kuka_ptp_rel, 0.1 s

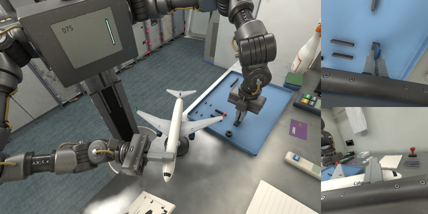R joints 63 31 -104 103 41 -20 -123, 619 -14 155, 73 68 10, 68 -73 0, 0. L joints 100 31 -124 76 -64 16 57, 607 336 40, 0 -1 -100, 98 20 0, 5. Torso joints 804. Base. Camera 807 -120 574, -61 33 -72, 57 81 -11

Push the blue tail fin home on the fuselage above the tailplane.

L: PTP_REL {A1 0.99, A2 0.29, A3 0.42, A4 1.01, A5 -0.94, A6 0.16, A7 0.66}
L: GRIP(0.0)
